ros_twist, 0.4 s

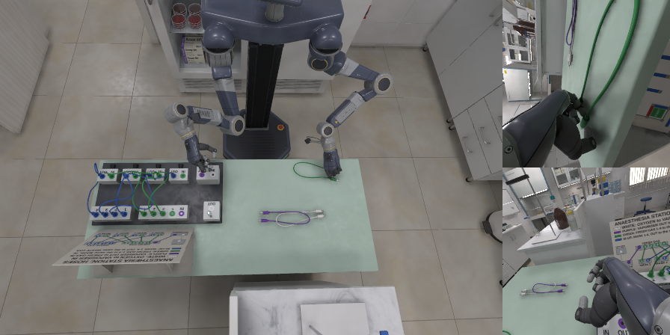R 503 -234 999, 20 74 -64, 97 -26 0, 17, tips 17 24 106, 17 69 108, 7 43 74, -10 40 66, -21 39 60. L 453 344 742, 18 60 -78, -96 29 0, 10, tips 17 -29 107, 18 -65 108, 6 -43 74, -10 -41 66, -21 -39 59. Base. Camera 893 -143 1963, -36 5 -93, 3 100 4

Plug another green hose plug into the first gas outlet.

right_twist: {linear: {x: 0.000, y: 0.000, z: 0.000}, angular: {x: 0.00, y: 0.00, z: 0.00}}
right_gripper: {position: 0.017}
right_thumb: {thumb_x: 0.000, thumb_y: 0.000, thumb_z: 0.000}
right_index: {index_x: 0.000, index_y: 0.000, index_z: 0.000}
right_middle: {middle_x: 0.000, middle_y: 0.000, middle_z: 0.000}
right_ring: {ring_x: 0.000, ring_y: 0.000, ring_z: 0.000}
right_little: {little_x: 0.000, little_y: 0.000, little_z: 0.000}
left_twist: {linear: {x: 0.008, y: -0.003, z: 0.000}, angular: {x: 0.00, y: 0.00, z: 0.00}}
left_gripper: {position: 0.002}
left_thumb: {thumb_x: 0.000, thumb_y: -0.003, thumb_z: 0.000}
left_index: {index_x: 0.003, index_y: 0.014, index_z: 0.001}
left_middle: {middle_x: 0.000, middle_y: 0.000, middle_z: 0.000}
left_ring: {ring_x: 0.000, ring_y: 0.000, ring_z: 0.000}
left_little: {little_x: 0.000, little_y: 0.000, little_z: 0.000}
cmd_vel: {linear: {x: 0.000, y: 0.000}, angular: {z: 0.000}}
